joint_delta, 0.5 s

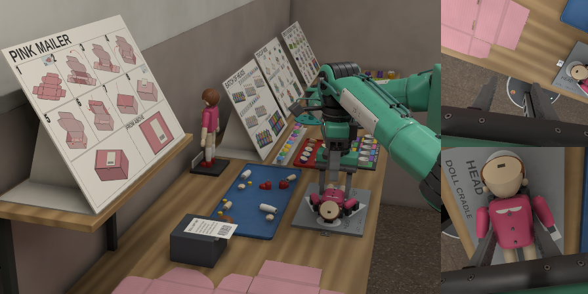R joints 76 24 -84 124 80 -98 19, 401 -28 62, 0 0 -100, 98 -18 1, 59. L joints 108 65 -84 124 109 -104 -117, 436 295 256, -1 0 -100, 1 -100 0, 54. Torso joints 552. Base. Camera 538 1589 773, 11 -93 -34, -99 -12 1

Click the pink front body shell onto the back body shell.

R495502496498492504496490 L500499500498500500499500
